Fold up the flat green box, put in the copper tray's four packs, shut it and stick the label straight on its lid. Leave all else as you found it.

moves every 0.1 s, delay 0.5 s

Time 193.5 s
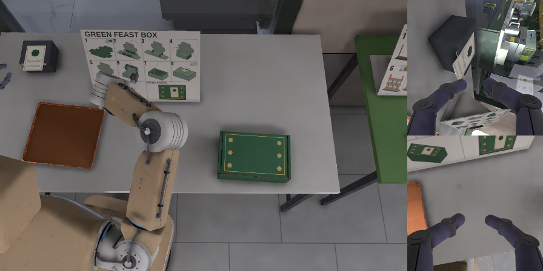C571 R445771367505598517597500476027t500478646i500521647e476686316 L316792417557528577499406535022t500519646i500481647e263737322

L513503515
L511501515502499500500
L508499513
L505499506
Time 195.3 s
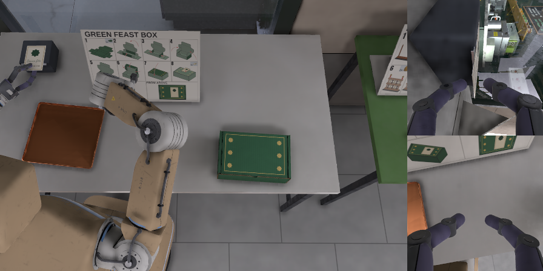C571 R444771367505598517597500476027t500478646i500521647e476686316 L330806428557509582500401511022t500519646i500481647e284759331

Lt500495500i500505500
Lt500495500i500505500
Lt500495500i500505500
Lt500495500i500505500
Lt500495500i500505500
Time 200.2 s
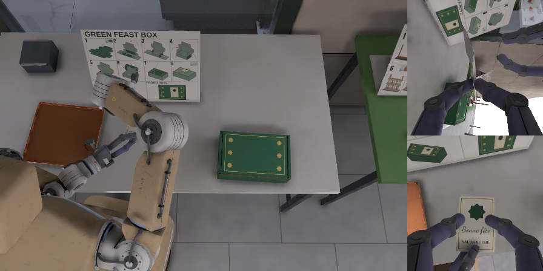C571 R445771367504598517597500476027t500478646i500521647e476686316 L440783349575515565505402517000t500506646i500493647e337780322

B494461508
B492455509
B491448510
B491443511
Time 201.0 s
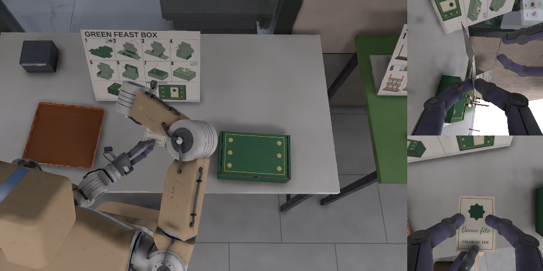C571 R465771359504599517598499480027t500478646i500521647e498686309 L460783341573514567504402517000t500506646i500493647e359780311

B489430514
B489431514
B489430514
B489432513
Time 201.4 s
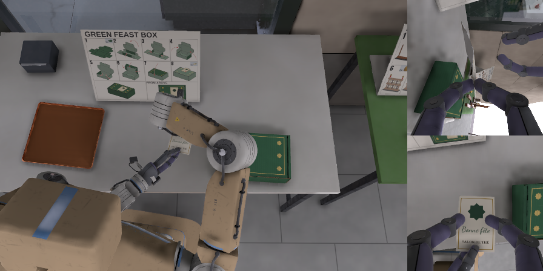C571 R486771352503598517599500483027t500478646i500521647e521686303 L483783333570514570504402517000t500506646i500493647e383780300

B490437512
B490437512
B490442512
B491446511
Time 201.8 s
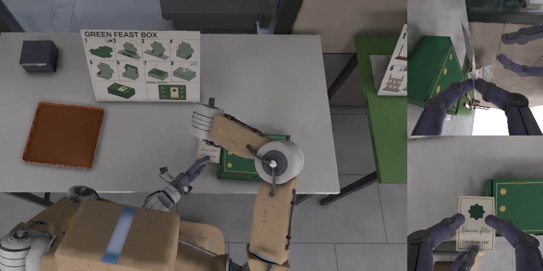C571 R511771345503599517599500488027t500478646i500521647e548686297 L508783326567515573503402517000t500506646i500493647e409780288

B492452510
B493458508
B494465507
B495472505
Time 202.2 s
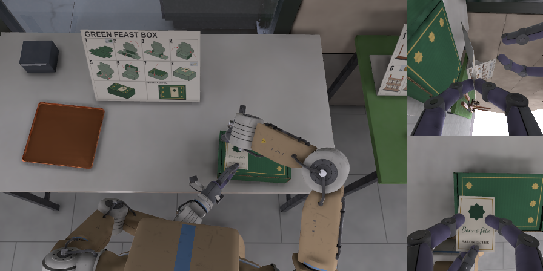C571 R533771339502599517600500491027t500478646i500522647e571686293 L531783320564515575502402517000t500506646i500493647e433780279

B496479504
B498486503
hold
hold
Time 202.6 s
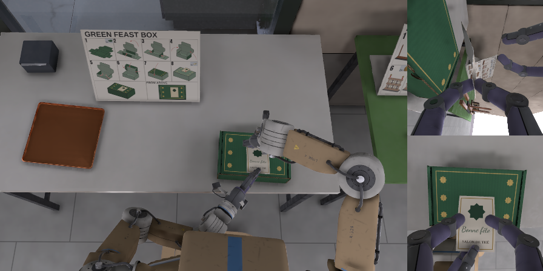C571 R548771336501598517600500494027t500478646i500522647e587686291 L546783317562515577502402517000t500506646i500493647e450780273

hold
hold
hold
hold
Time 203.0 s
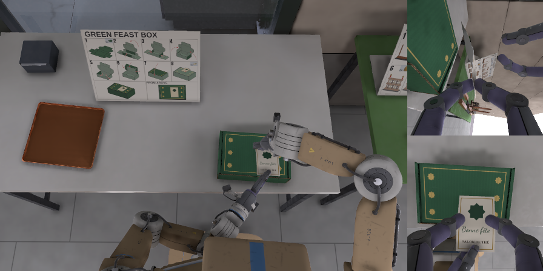C571 R553771334501598517600500495027t500478646i500522647e593686290 L552783316562515577502402517000t500506646i500493647e455780271

hold
hold
Rt500511500i500489500 L498503506
Rt500503499i500495499 L497508514
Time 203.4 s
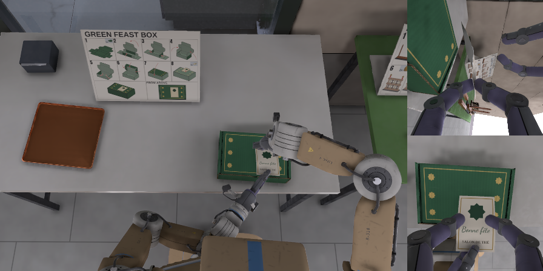C571 R553771334501598517600500495027t500478646i500521647e593686290 L552783316562515577502402517000t500506646i500493647e455780271

Rt500504500i500496500 L495512521500501500500
Rt500502499i500497499 L494514524
Rt500507498i500492497 L494515523498501499500
Rt500501500i500499500 L496515518496501500500
Rt500502500i500496499 L498512509492501500500
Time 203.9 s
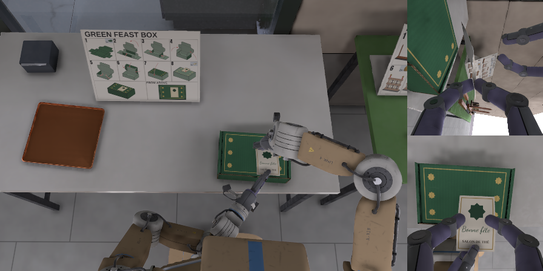C571 R553771334501598517600500495018t500483646i500517647e593686290 L551784318562515577502401517000t500506646i500493647e454779272

Rt500501501i500500501 L499509501489500501500
Rt500502500i500498500 L499506498487500501500
R500500499t500501500i500500501 L500503497485500501500
R499506504498500500500t500502499i500497499 L500502498485500501500
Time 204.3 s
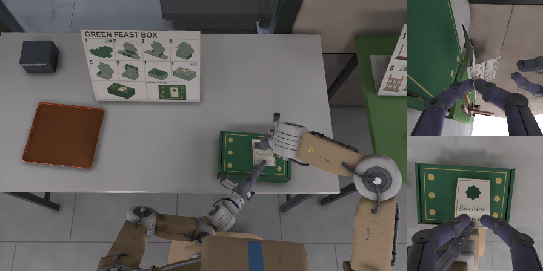C571 R553771335501598517600500495007t500487645i500511645e593686290 L549791328563515576501402519000t500506646i500493647e450777276

R498515510496500500500t500499501i500501501 L500503498486500501500
R496528516494501501500t500502500i500496499 L499504499486501501500
R496536517493501501500t500506498i500492497 L499503499486501501500
R497539511495501500500t500500501i500501501 L499502499487500502500
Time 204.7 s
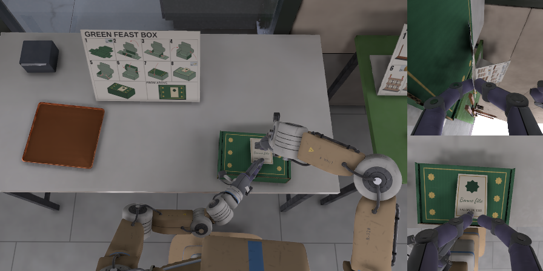C571 R553771335501598517600500495006t500488645i500510646e593686290 L549795329563528573502406535000t500506646i500493647e447776277

R498535503498500500500t500497501 L500501499488500501500
R499531497499500500500t500497501 L501501500490501501500
R500527496 L500501500491501501500
R500520497500500500500
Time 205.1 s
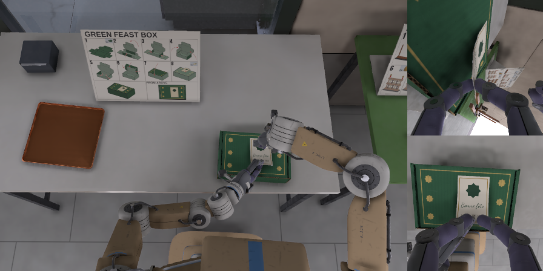C571 R552780340501600510600500494002t500490646i500509646e585696294 L549797329562544565503416554000t500506646i500493647e446775278

R500514498 L500500499498500501500
R500510498
R500506498
R500504498i500501500 L500498498
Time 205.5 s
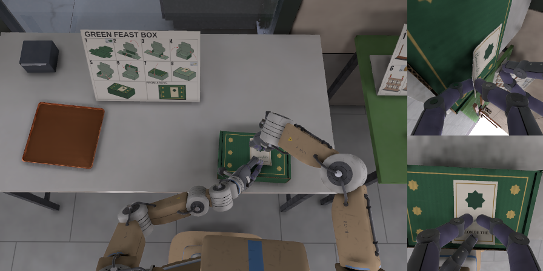C571 R551795341501600505600500493005t500489646i500510647e582705296 L549799329562555557505426567000t500506646i500493647e449776276

hold
hold
hold
Rt500499501i500501501 Lt500496498i500507497
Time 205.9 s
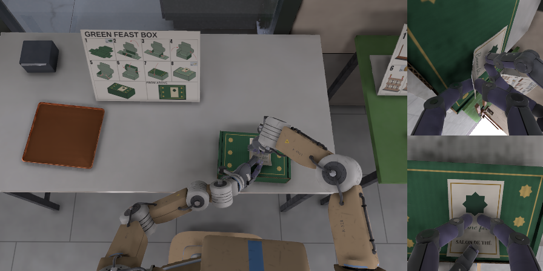C571 R551801341501600505600500493005t500489646i500510646e581708297 L549799329561557555505428569000t500506646i500493647e450776276

Lt500499500i500501500
Lt500502500i500498500
Lt500504500i500496500
Lt500509499i500492499
Rt500498501 Lt500507500i500492499
Li500493499
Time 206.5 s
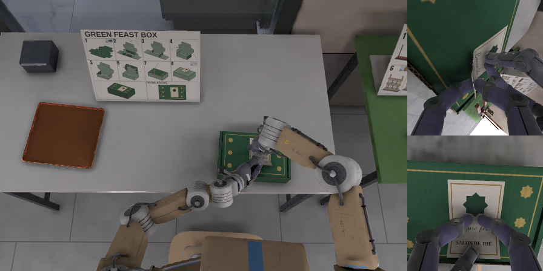C571 R551801341501600505600500493005t500489646i500511646e581708297 L549799329561557555505428569000t500506646i500493647e450776276

hold
Ri500501502 L500498498
Rt500498502 L500497499
L500496499i500498500
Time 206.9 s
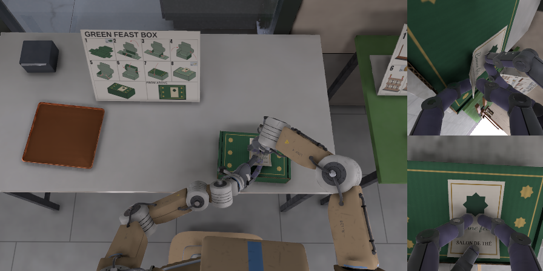C571 R551801341500600505600500493005t500489646i500511646e581708297 L549799329561557555505428569009t500512646i500487647e450776276

L500495499
L500496499i500501500
Rt500497501 L500497499
Li500502500
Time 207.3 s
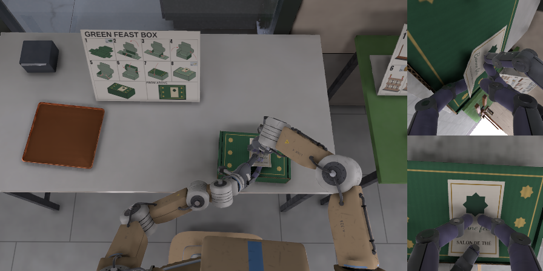C571 R551801341501600505600500493005t500489646i500511647e581709297 L549799329561557555505428569014t500515646i500484646e450776276

Li500502499
Li500502499
Ri500502501 Li500502499
Ri500503500 L500498498i500502500
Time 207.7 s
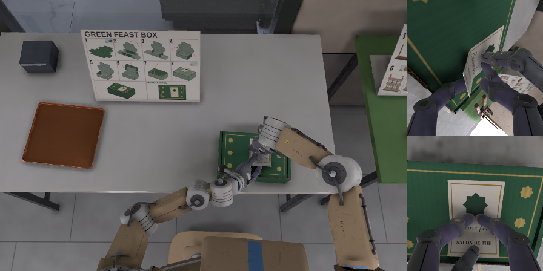C571 R551801341501600505600500493005t500489646i500511647e581708297 L549798329561557555505428569016t500515646i500482647e450776277

L500498495i500502500
Rt500497501 L500497492i500502500
L500497492i500503499
hold
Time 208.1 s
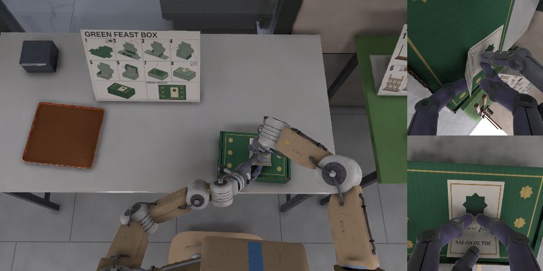C571 R551801341501600505600500493005t500489646i500510647e581709297 L549798329561557555505428569014t500515646i500484646e450776277

hold
Li500501500
Li500499500
Rt500496501i500501501
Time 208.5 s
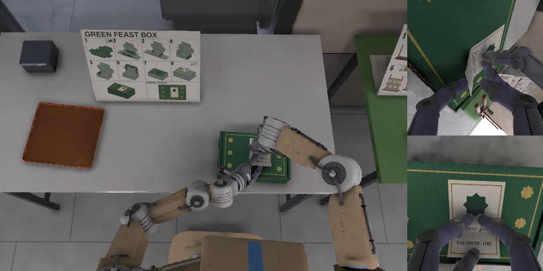C571 R551801341500600505600500493005t500489646i500511646e581708297 L549798328561557555505428569014t500515646i500484648e450776276

Rt500496502 L500500500
Rt500496502
Rt500496502i500502502 L499500500
hold
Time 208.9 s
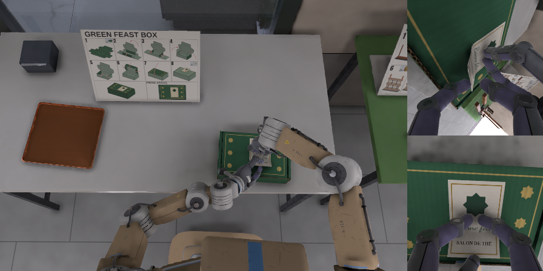C571 R551801341500600505600500493006t500489646i500511646e581709297 L549797327561557555505428569011t500515646i500486646e450776276

hold
hold
R500498498501500500500 L501497492t500511500i500489500
R500492496 L501494484t500516500i500484500
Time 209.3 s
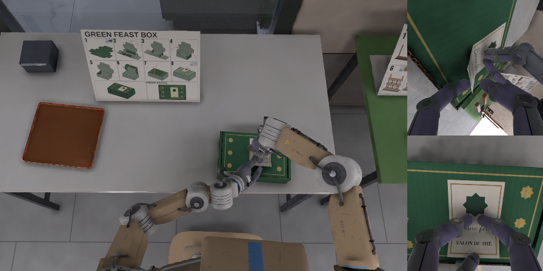C571 R551801341500600505600500493006t500489646i500511646e581709297 L549798327561557555505428569012t500515646i500486646e450776276

R499489491502500500500 L499489475500501499500t500514500
R499488486t500502499i500500499 L498483468501502498500
R499493480502500500500t500503499i500499499 L497475465503505495500
R499498477503500500500 L497470466504508493500
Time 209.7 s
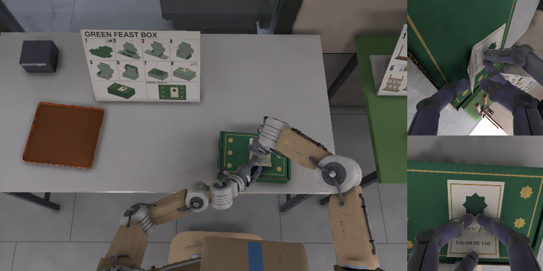C571 R551801341501600506600500493007t500488646i500511647e582708297 L549798327561557555505428569017t500517646i500484646e449777276

R499503481 L497473472504508493500
R499507487 L498479478503507494500e490504493
R500509494500500500500 L499489488501504496500
R500508497 L500495495
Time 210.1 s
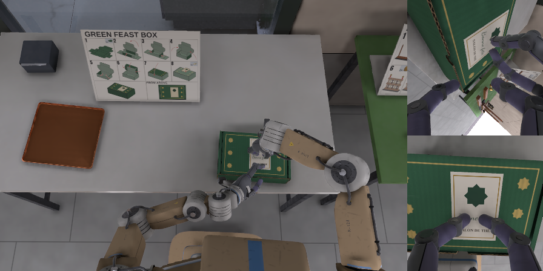C571 R551798336501600508600500493008t500487647i500512647e587704296 L548790314565554554505426568044t500531646i500470646e446778274

R501505498
hold
Ri500499500
R500501499
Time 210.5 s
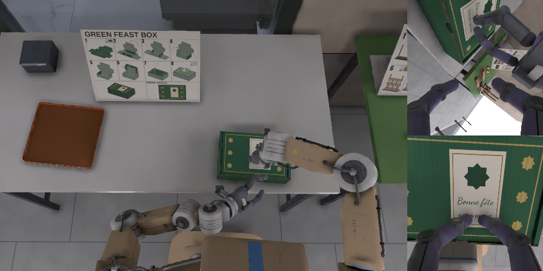C571 R550800331501599510600500494007t500488646i500512647e590705297 L547782305574546549505424564045t500531646i500470646e442780271

Rt500501500
R500500499t500495500i500505500
R500495499503500500500t500489499i500511499
R500489500505500499500t500487499i500513499
R501487507505500499500t500493500i500508500
R501490515504500500500t500499501i500502501
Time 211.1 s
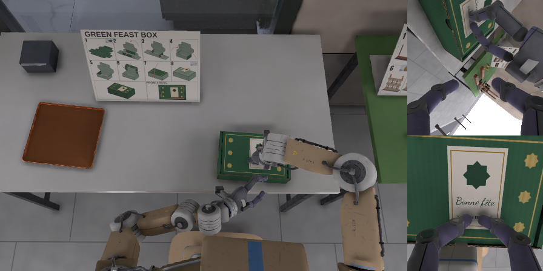C571 R550801331500599511600500493007t500488646i500511647e590706297 L547781305574546549505424564045t500531646i500470646e442780271

R502495521t500502501
R502497526
R501497527i500499500
R501498526
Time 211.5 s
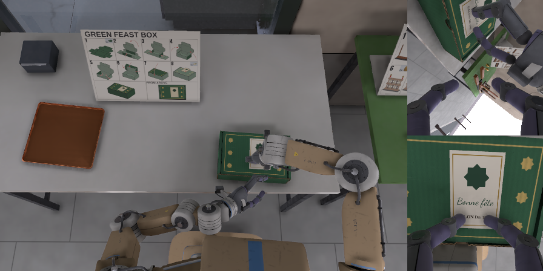C571 R551798332501599516600500493029t500476645i500522646e590703296 L547781305574546549505424564045t500531646i500470646e442780271

R502500522
R502503517
R500507508
R500510501
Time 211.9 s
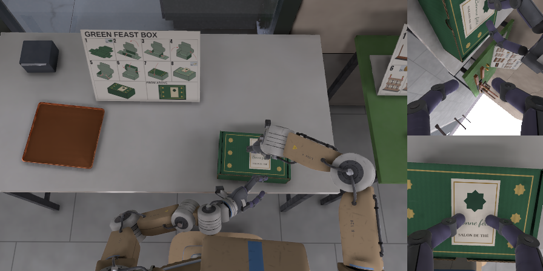C571 R551797343501599517600500493027t500478646i500522647e586705297 L547781305574546549505424564045t500531646i500470646e442780271

R500507498
R501502497
R500500492
R499500485
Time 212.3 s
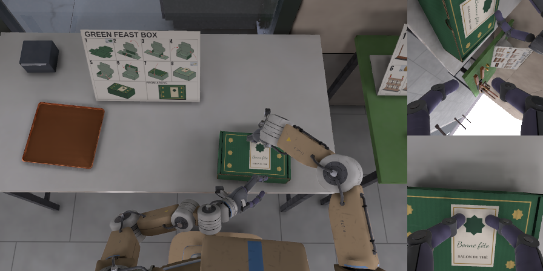C571 R552799351501599517600500493027t500478646i500522647e581709297 L547781305574546549505424564045t500531646i500470646e442780271

R499500481
R500501479
R500501480
R499500480
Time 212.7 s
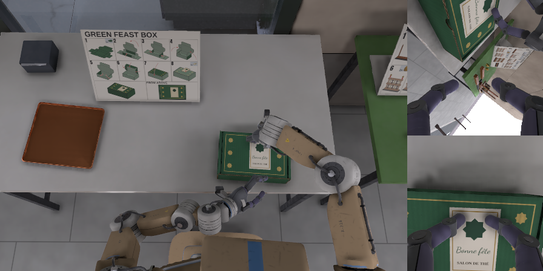C571 R552801350501598517600500494026t500479646i500521647e582709297 L547781305574546549505424564045t500531646i500470646e442780271

R499500480
R499500480
R500500480
R499500480t500499499
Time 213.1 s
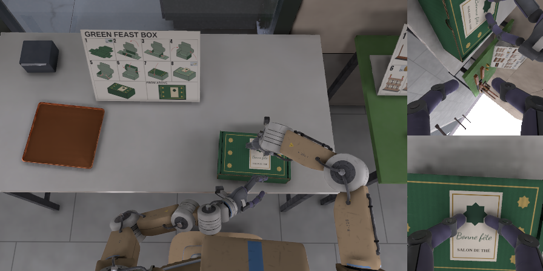C571 R551801342501598518600500494025t500479646i500521646e587707297 L547781305574546549505424564045t500531646i500470646e442780271

R499500482
R499500485
R500500490t500500501
hold
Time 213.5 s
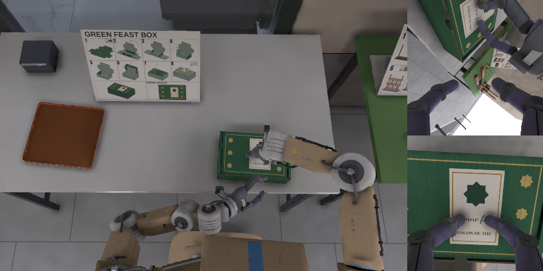C571 R551801335501598518600500494025t500479646i500521646e590706297 L547781305574546549505424564045t500531646i500470646e442780271

hold
hold
R500492499t500494500i500508501
R500483500t500489500i500513501
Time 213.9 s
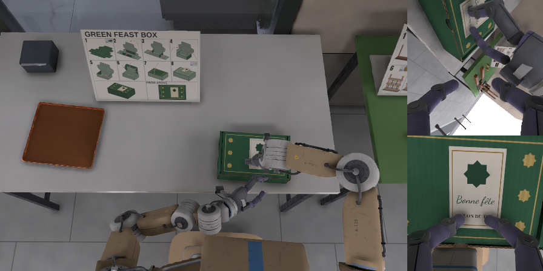C571 R550802329501598518600500494026t500478646i500520646e592705297 L547781305574546549505424564045t500531646i500470646e442780271

R500468501t500491500i500510500
R500457502t500496500i500504500
R501450504
R501452505
R500462504
